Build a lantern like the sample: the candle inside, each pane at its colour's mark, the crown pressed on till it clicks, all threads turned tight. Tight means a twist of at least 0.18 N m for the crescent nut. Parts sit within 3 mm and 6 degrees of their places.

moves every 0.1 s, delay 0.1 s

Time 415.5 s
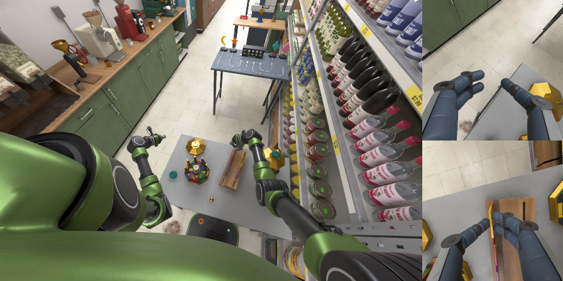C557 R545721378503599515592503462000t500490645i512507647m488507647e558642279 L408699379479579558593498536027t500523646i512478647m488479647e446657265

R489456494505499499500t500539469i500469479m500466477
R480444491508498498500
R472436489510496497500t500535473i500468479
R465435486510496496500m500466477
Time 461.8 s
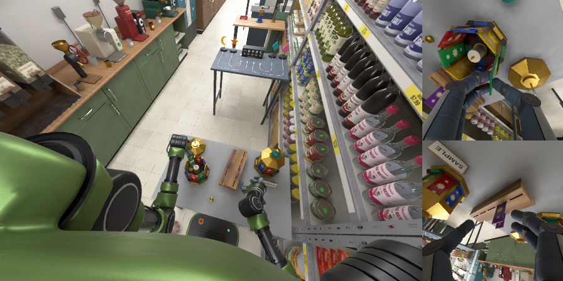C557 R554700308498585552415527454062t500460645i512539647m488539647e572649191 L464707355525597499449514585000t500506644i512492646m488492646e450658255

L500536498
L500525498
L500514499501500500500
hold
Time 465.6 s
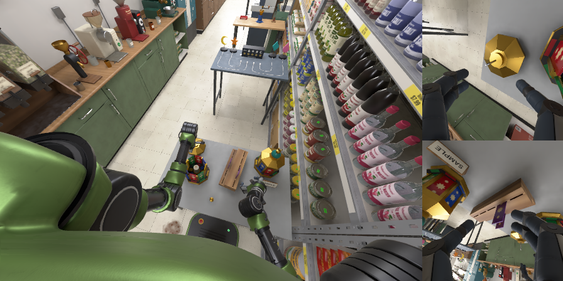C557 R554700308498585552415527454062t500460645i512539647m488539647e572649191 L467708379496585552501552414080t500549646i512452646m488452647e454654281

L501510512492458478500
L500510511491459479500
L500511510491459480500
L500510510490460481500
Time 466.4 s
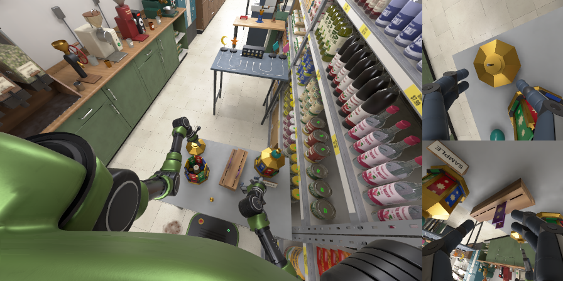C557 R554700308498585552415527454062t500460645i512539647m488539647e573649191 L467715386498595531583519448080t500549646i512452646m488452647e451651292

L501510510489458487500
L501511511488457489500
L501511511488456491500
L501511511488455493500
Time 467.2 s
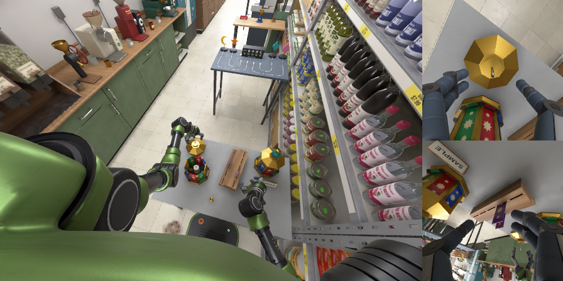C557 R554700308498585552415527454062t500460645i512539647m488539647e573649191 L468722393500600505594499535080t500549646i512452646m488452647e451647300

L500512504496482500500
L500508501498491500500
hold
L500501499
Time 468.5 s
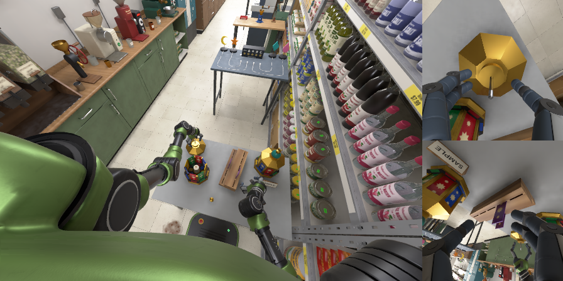C557 R554700308498585552415527454062t500460645i512539647m488539647e573649191 L468734394500600500584500554064t500541646i512459646m488460647e451644305

L499513499t500481496i500513499m500513498
Lt500493499i500506500m500506499
Lt500504500i500500501m500499500
Lt500510502i500496501m500496501
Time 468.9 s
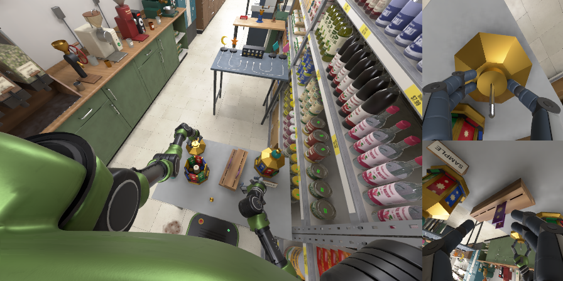C557 R554700308498585552415527454062t500460645i512539647m488539647e573649191 L467737395500600500584500554050t500533644i512465646m488465646e451643308

hold
Lt500503501i500497500
Lt500495500i500504500m500504500
Lt500489500m500505500
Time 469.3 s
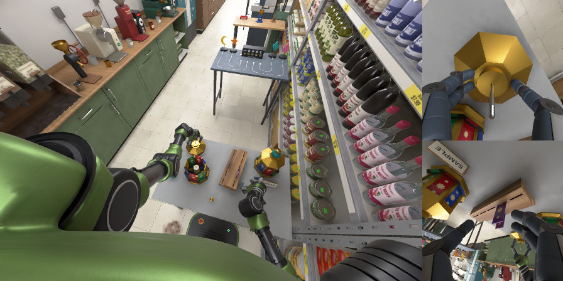C557 R554700308498585552415527454062t500460645i512539647m488539647e573649191 L467738394500600500584500554059t500539646i512462647m488462647e451643308

Lt500495500i500505500
Lt500494500i500505500m500505500
Li500506500m500505500
Lm500506499
Li500506499
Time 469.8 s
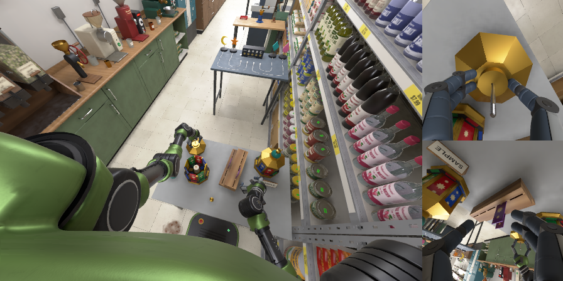C557 R554700308498585552415527454062t500460645i512539647m488539647e572649191 L467737395500600500584500554049t500533646i512467647m488467647e451643308

Lt500496499i500506499m500506499
Lt500498499i500502499m500501500
Lt500480494i500514497m500514497
Lt500464485i500528492m500527492
Lt500453474i500538485m500538485
L500500498t500457476m500531488
L500494498t500460479i500531489m500532488
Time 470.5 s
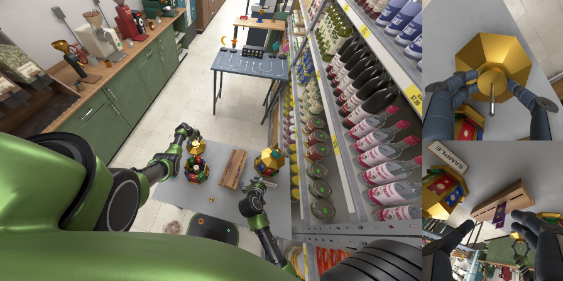C557 R554700308498585552415527454062t500460645i512539647m488539647e572649191 L467737395499600500584501554038t500527644i512472646m488472645e451643308

L501486497502500499500t500465484i500527491m500527491
L504469494506500498500t500469487i500523493m500524493
L508453491511499498500t500473490i500521495m500522494
L515437483516499497500t500475491i500519495m500521494
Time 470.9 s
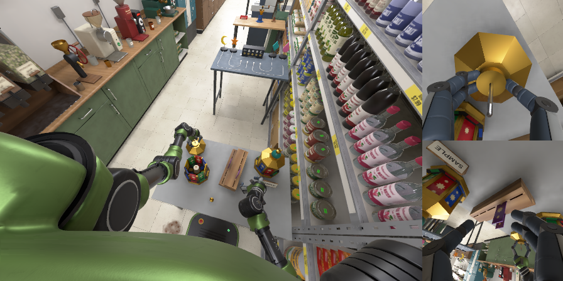C557 R554700308498585552415527454062t500460645i512539647m488539647e573648190 L468733393500600503584498554038t500527644i512471646m488471646e452647299

L520428478520499496500t500477492i500518495m500520494
L523422475520500496500t500478493i500517496m500519495
L525421474516500496500t500479494i500516496m500518495
L528425473509500496500t500480494i500515496m500517495
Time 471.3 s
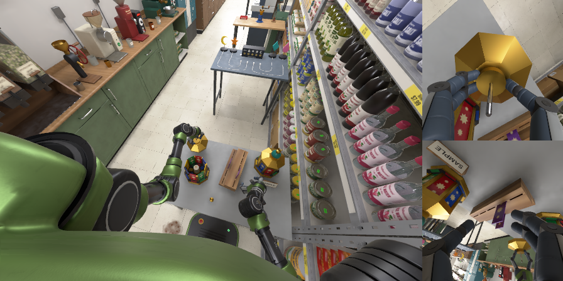C557 R554699308498585552415527454062t500460645i512539647m488539647e573649191 L474712389504598522583485553039t500527644i512471646m488471646e452655279

L532433471502500497500t500481494
L540449465494500499500t500482495i500513497m500516496
L548466458487500501500t500483495m500515496
L552482454482499503500i500512497
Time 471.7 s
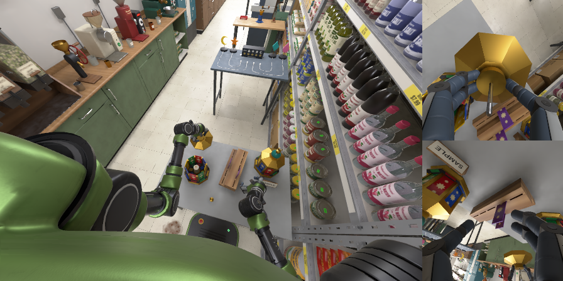C557 R554700308498585552415527454062t500460645i512539647m488539647e572649191 L485693380506597524583482553039t500528644i512471646m488471646e453656273

L552494454480499505500t500484495m500514496
L542500463483499505500t500484496
L529503474487500504500
L515503485
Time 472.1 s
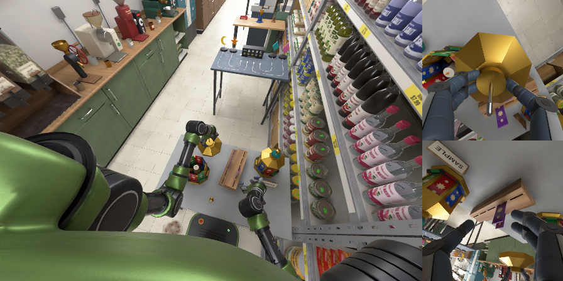C557 R554700308498585552415527454062t500460645i512539647m488539647e572649191 L499691367501600505583496556039t500528645i512471646m488471646e457656275

L506502493496500501500
L502500497t500485496i500511498m500513497
Li500510498
L500499499t500486496m500512497
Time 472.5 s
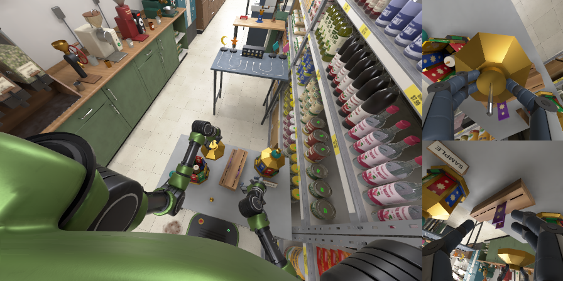C557 R554700308498585552415527454062t500460645i512539647m488539647e572649191 L502692364500600500583500556040t500528645i512471646m488471646e458656275

hold
L500498499t500487497i500509498m500511497
L497491497502500499500
L494482495504500498500
L488465490508500497500
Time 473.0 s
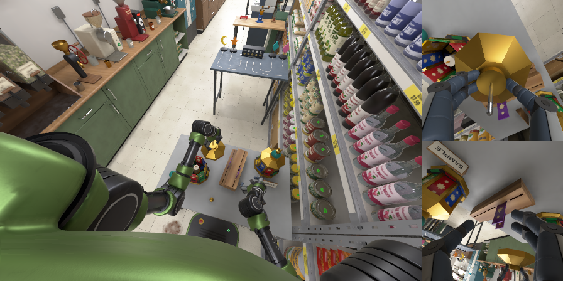C557 R554700308498585552415526454062t500460645i512539647m488539647e572649191 L502690364501600501583499556040t500528645i512471647m488471646e457656274

L483450485511500495500
L475442478513500495500
L467444471513500495500
L457457463511500497500
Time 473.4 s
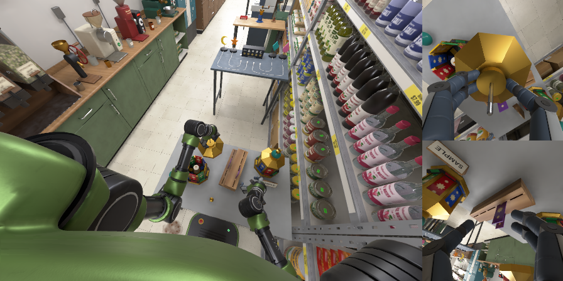C557 R554700308498585552415526454062t500460645i512539647m488539647e572649191 L496675359506599514583488555040t500528645i512471647m488471646e453657266

L449473457508500499500
L446493456503500501500
L449510459499500503500
L461531469494500504500
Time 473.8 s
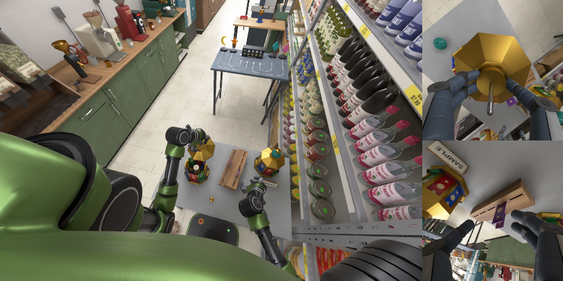C557 R554700308498585552415526454062t500460645i512539647m488539647e572649191 L480670346506598520583484554040t500528645i512471647m488471646e449657250

L475550479490500505500
L487564490487500505500
L495569496485500505500
L498559499487500505500
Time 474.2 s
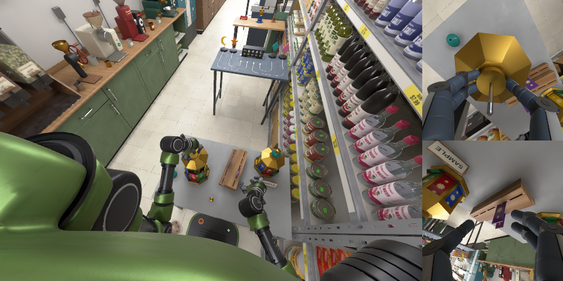C557 R554700308498585552415527454062t500460645i512539647m488539647e572649191 L474687341502600508583494555040t500528645i512471647m488471646e449657245

L500544500490500504500
L500528499
L500517498
L500512498
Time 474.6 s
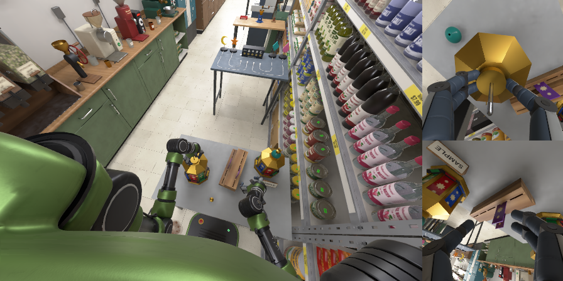C557 R554700308498585552415527454062t500460645i512539647m488539647e572649191 L474699341498600499583502555040t500528645i512471647m488471646e449657247

L500511499
L500512499
L500512499
L500511499
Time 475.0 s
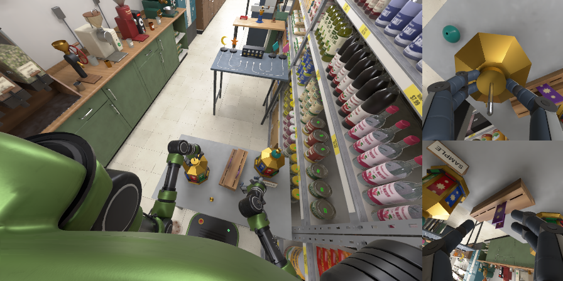C557 R554700308498585552415527454062t500460645i512539647m488539647e572649191 L474703341498600499583502555040t500528645i512471647m488471646e449657247

L500509499
hold
hold
hold
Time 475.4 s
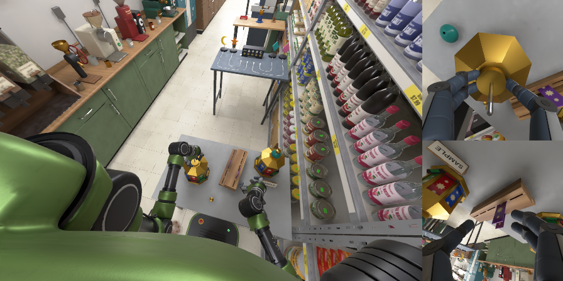C557 R554700308498585552415527454062t500460645i512539647m488539647e572649191 L474705341498600499583502555040t500528645i512471647m488471646e449657246

hold
L499501499
L499504500t500476491i500518495m500520494
L500507499t500462481i500530489m500532488
L500511499t500457476i500535486m500537484
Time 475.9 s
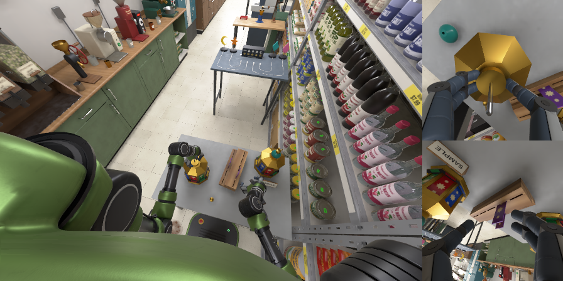C557 R554700308498585552415527454062t500460645i512539647m488539647e572649191 L474706341499600500583501555039t500527644i512471646m488471646e449657246

L499515499i500536485m500538483
L499519499
L499523499t500458476i500537485m500536486
L499526499
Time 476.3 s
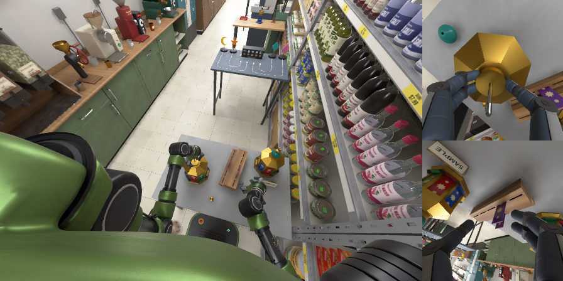C557 R554700309498585553415527454062t500460645i512539647m488539647e572649193 L474707343498600501583501555038t500526644i512470646m488471645e449657248

L499528499
L499501503500500500500
R499501504 L499501504
hold
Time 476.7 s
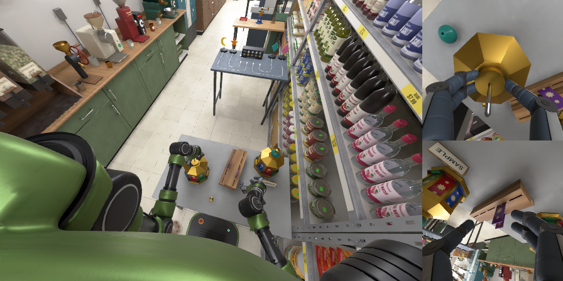C557 R554700309498585552415527454062t500460645i512539647m488539647e572649193 L474706343498600500583502555038t500525643i512470646m488470645e449657249

hold
L499502503501500500500
hold
L499501502
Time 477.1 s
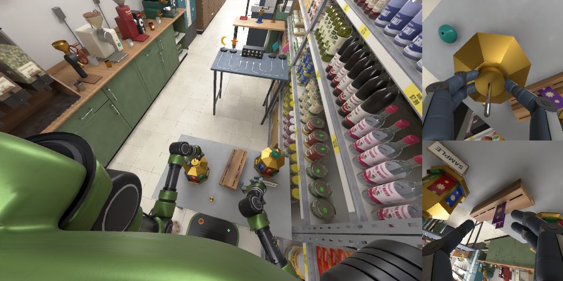C557 R554699309498585552415527454062t500460645i512539647m488539647e572649192 L474706342498600500583502555038t500525643i512470646m488470645e449657248

L499500501
hold
L500499500
L499499499
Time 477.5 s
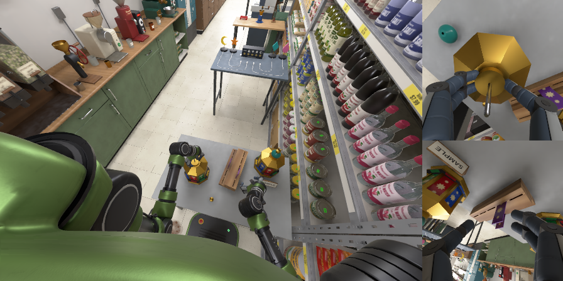C557 R554700308498585552415527454062t500460645i512539647m488539647e572649191 L474706342497600500583502555038t500525643i512470646m488470645e449657247

L498496499501500499500
L498495498
hold
L498495498500500499500
hold
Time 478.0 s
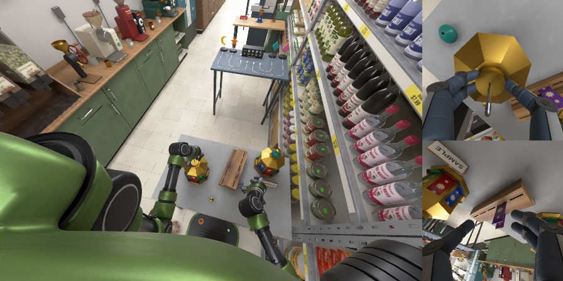C557 R554700308498585552415526454062t500460645i512539647m488539647e572649191 L474706341498600500583502555038t500525643i512470646m488470646e449657245

hold
hold
L500496499
L500498499t500473488i500524493m500523493
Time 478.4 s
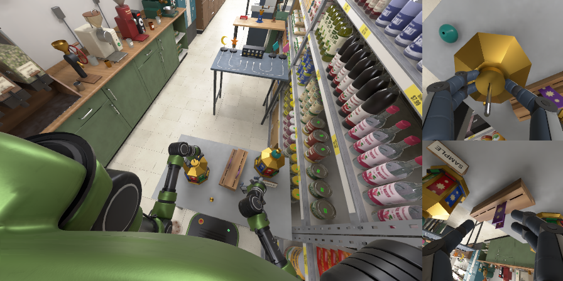C557 R554700308498585552415527454062t500460645i512539647m488539647e572649191 L474706341498600499583502555038t500525643i512470646m488470646e449657246

L500499499t500495499i500504500m500504500
L500501499t500501500i500499500m500499500
Lt500501500i500497500m500497500
Lt500502500i500496500m500496500
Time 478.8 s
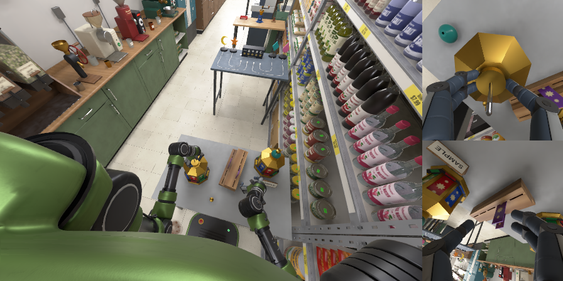C557 R554700308498585552415527454062t500460645i512539647m488539647e572649191 L474706341498600500583501555043t500529644i512469646m488469646e449657246

Lt500506500i500494500m500494500
L499498499t500518500i500486500m500486500
L499492499t500520501i500483500m500486500
L500481499t500514501i500488500
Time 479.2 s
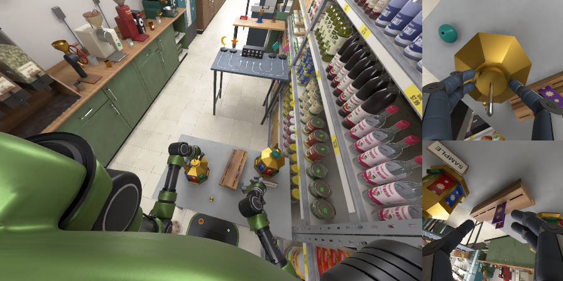C557 R554700308498585552415527454062t500460645i512539647m488539647e572649191 L474706341499600500583501555069t500543645i512457647m488457646e449657246

L500467499i500495500m500495500
L496456498501501500500
L488449497503503501500
L474450495505506503500
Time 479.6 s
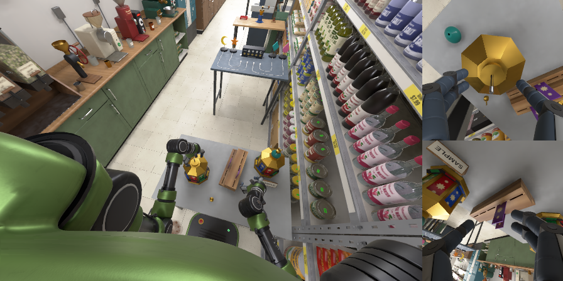C557 R554700308498585552415527454062t500460645i512539647m488539647e572649191 L473694341499600501584501555080t500549645i512452647m488452646e449657247

L456458492508510505500
L439469490511513506500
L427481488513516506500
L422492487515517507500
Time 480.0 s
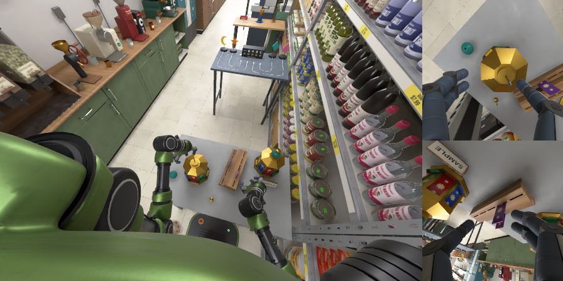C557 R554700308498585552415526454062t500460645i512539647m488539647e572649191 L457683339494599511590500544080t500549645i512452647m488452646e452657243

L423503487516518506500
L431517488517518506500
L448537491517518505500
L467556494517518505500
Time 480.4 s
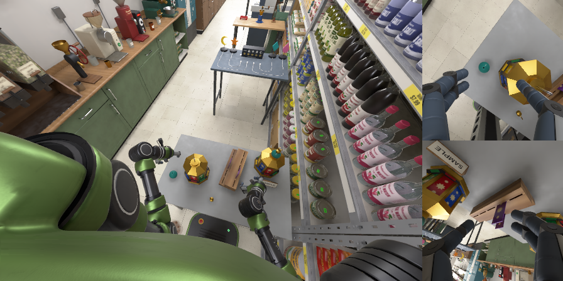C557 R554700308498585552415527454062t500460645i512539647m488539647e573649191 L435686335492595530596499526080t500549645i512452647m488452646e459656240

L483571496517518504500
L493580497517518503500
L497585497517517502500
L499585497517517501500
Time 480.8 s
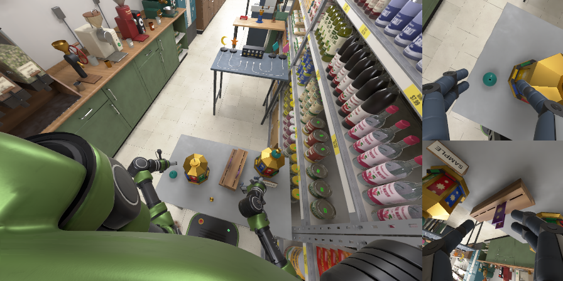C557 R554700308498585552415527454062t500460645i512539647m488539647e572649191 L431709335497588547600499507080t500549645i512452647m488452646e465654237

L500581497516516500500
L500571498513514500500
L500554499509509500500
L500536499506506500500
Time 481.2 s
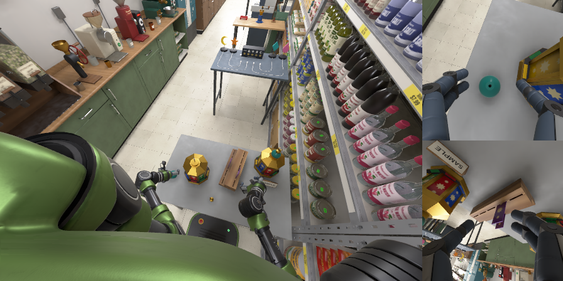C557 R554700308498585552415527454062t500460645i512539647m488539647e572649191 L431732335505580560600499492080t500549645i512452647m488452646e463656243

hold
L500508499501501500500
hold
hold
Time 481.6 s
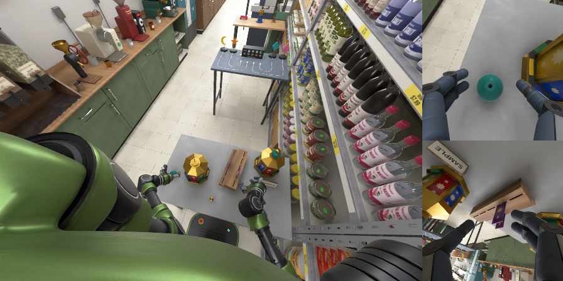C557 R554700308498585552415527454062t500460645i512539647m488539647e572649191 L431737335507578562599500490080t500549645i512452647m488452646e462656244

hold
L499505499t500495500i500505500m500504500
L499512498
L499520497t500495500i500504500m500504500
L499525496t500480498i500515499m500516499
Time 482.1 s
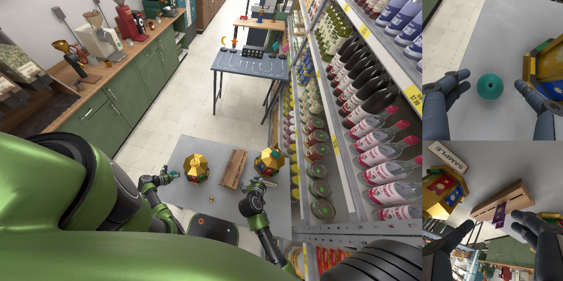C557 R554700308498585552415527454062t500460645i512539647m488539647e572649191 L431740334507579561599499490072t500545645i512456647m488456646e461656245

L499524497t500499500i500501500m500501500
L499519498t500504500
L500512499
hold
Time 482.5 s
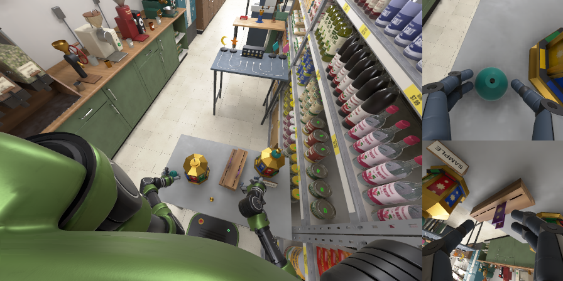C557 R554700308498585552415527454062t500460645i512539647m488539647e573649191 L431746334507579562599499490068t500543645i512458647m488458646e460657248

L500502500
hold
hold
hold
Lt500491500i500508500m500505500
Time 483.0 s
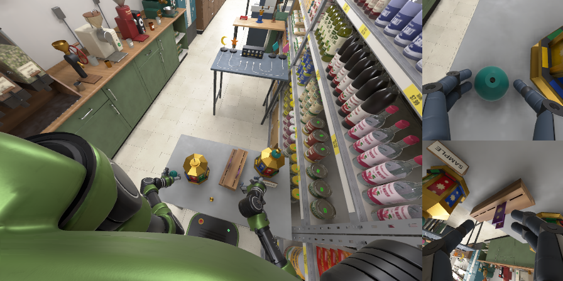C557 R554700308498585552415527454062t500460645i512539647m488539647e572649192 L431747334506579562600500490070t500544645i512457647m488458646e459657248

Lt500489500i500511500
Lt500495500i500505500
Lt500495500i500505500m500505501
hold
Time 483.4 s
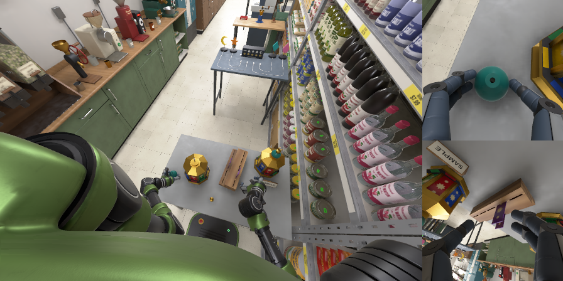C557 R554700308498585552415527454062t500460645i512539647m488539647e572649192 L431747334506579562600500490055t500535645i512466647m488460647e459657248

Lt500499500i500501500m500500501
Lt500487497i500510498m500511499
Lt500469489i500525493m500526495
Lt500456478i500537486m500539488
Lt500462482i500536487m500532491
L500497499t500466486i500533490m500530492
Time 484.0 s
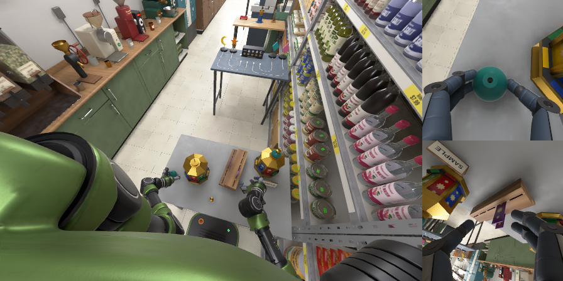C557 R554700308498585552415527454062t500460645i512539647m488539647e572649191 L431747334506579562600500490047t500529643i512466646m488464646e459657248

L500490499t500472490i500528492m500525494
L500476499t500476493i500525494m500522496
L500457500500499500500t500478494i500523495m500520497
L500440499500498500500t500479494i500524494m500518497
